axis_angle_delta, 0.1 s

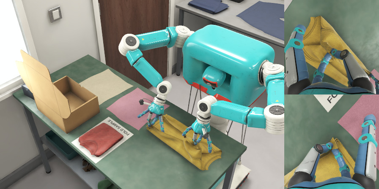R 444 -145 39, 51 0 -86, -86 -1 -51, 0, tips 0 -4 124, 85 0 117, 0 8 122, -85 0 117. L 428 138 101, 23 -1 -97, 97 0 23, 0, tips 0 3 123, 75 0 122, 0 -6 121, -76 0 122. Base. Camera 1312 677 1257, -54 -54 -64, -69 72 -3

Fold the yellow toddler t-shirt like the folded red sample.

right position: -0.7 0.1 -0.3; rotation: -0.05 -1.00 0.00 4.6; thumb: 0.0 3.2 -3.0; index: 0.0 0.0 0.0; middle: 0.0 -3.9 -4.1; ring: 0.0 0.0 0.0
left position: -2.5 0.2 -1.0; rotation: -0.08 -1.00 0.00 2.0; gripper: 0.0; thumb: 0.0 -3.2 -2.9; index: 0.0 0.0 0.0; middle: 0.0 3.8 -3.9; ring: 0.0 0.0 0.0
base: 0.0 0.0 0.0
